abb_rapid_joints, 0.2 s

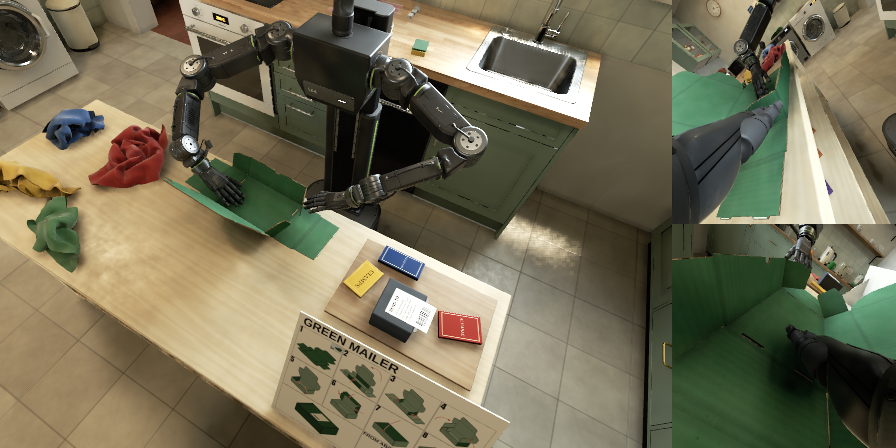R joints 65 50 -84 82 116 -59 -63, 497 -191 809, -13 5 -99, 14 99 3, 25, tips 46 87 62, 22 121 81, 4 129 85, -15 121 82, -34 104 70. L joints 65 70 -90 116 102 -35 -43, 414 177 843, 3 -14 -99, -28 95 -14, 25, tips 47 -87 63, 23 -121 81, 5 -128 87, -15 -122 81, -34 -103 71. Torso joints 691. Base. Camera 1068 487 1769, -54 -24 -81, -46 88 5
T_ROB_R: MoveAbsJ [64.8,50.4,-83.6,82.3,115.5,-58.8,-62.7], vmax, fine, tool0;
T_ROB_R: g_MoveTo 24.9;
T_ROB_R: Set_thumb [46.5,87.3,62.4];
T_ROB_R: Set_index [22.3,120.5,81.2];
T_ROB_R: Set_middle [3.7,129.1,85.0];
T_ROB_R: Set_ring [-14.7,121.4,82.3];
T_ROB_R: Set_little [-33.8,104.5,70.3];
T_ROB_L: MoveAbsJ [65.4,69.5,-89.6,116.4,102.0,-35.5,-42.8], vmax, fine, tool0;
T_ROB_L: g_MoveTo 24.6;
T_ROB_L: Set_thumb [46.9,-87.1,62.8];
T_ROB_L: Set_index [22.7,-120.9,80.9];
T_ROB_L: Set_middle [5.3,-127.5,87.0];
T_ROB_L: Set_ring [-15.2,-121.6,81.2];
T_ROB_L: Set_little [-33.8,-103.0,71.3];
Set_torso [690.7];
Set_base [0.0,0.0,0.0];

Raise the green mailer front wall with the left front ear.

T_ROB_R: MoveAbsJ [65.8,48.8,-86.0,81.0,112.5,-60.4,-60.1], vmax, fine, tool0;
T_ROB_R: g_MoveTo 10.2;
T_ROB_R: Set_thumb [46.3,87.1,62.5];
T_ROB_R: Set_index [22.2,120.7,81.1];
T_ROB_R: Set_middle [3.6,103.5,104.0];
T_ROB_R: Set_ring [-13.7,105.2,96.3];
T_ROB_R: Set_little [-34.2,104.4,70.6];
T_ROB_L: MoveAbsJ [66.5,64.3,-88.9,112.8,101.9,-37.2,-41.8], vmax, fine, tool0;
T_ROB_L: g_MoveTo 25.0;
T_ROB_L: Set_thumb [46.8,-87.1,62.7];
T_ROB_L: Set_middle [3.7,-129.2,85.2];
T_ROB_L: Set_ring [-15.2,-121.6,82.2];
T_ROB_L: Set_little [-34.0,-102.5,70.9];
Set_torso [689.8];
Set_base [0.1,0.0,0.0];
